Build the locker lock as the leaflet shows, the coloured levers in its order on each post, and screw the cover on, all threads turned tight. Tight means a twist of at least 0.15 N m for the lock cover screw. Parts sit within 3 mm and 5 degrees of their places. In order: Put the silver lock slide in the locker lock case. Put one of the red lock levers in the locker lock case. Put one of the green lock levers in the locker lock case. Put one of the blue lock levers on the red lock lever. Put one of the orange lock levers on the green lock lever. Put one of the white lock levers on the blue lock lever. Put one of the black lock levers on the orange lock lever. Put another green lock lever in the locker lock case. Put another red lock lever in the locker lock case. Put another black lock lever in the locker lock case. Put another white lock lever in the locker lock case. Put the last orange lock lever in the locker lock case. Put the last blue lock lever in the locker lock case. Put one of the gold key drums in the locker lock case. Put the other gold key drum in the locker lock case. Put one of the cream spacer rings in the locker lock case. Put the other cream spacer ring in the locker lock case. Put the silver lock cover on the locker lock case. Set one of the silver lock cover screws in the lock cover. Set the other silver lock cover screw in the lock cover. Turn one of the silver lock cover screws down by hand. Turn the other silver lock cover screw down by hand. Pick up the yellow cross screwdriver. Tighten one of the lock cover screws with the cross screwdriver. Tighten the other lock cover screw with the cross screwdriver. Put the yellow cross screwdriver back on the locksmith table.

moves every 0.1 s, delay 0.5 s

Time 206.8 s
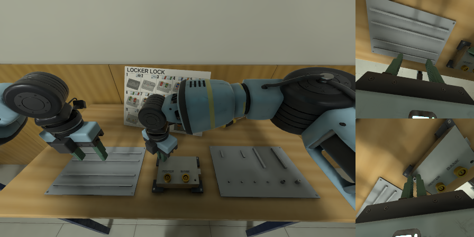C540 R488601313500600500564500423009e561529297 L437584302500600500600500499060e370539264 E500540

hold
R501501500500500500510
R501501500500500500503
R500499500
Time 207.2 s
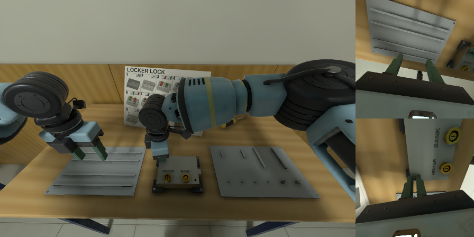C540 R488601313500600500512500401009e561527297 L437584302500600500600500499060e370539264 E500540

R501491500e499491498
R505483499500498500511
R513484498500491500500
R522490497500483500500
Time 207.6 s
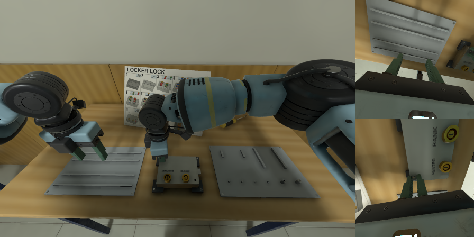C540 R488602313500600500510500400019e561527297 L437584302500600500600500499060e370539264 E500540

R534495495500475500500
R543498493500469500500
R549500493500465500500e548499492
R551500492500464499500e549501489
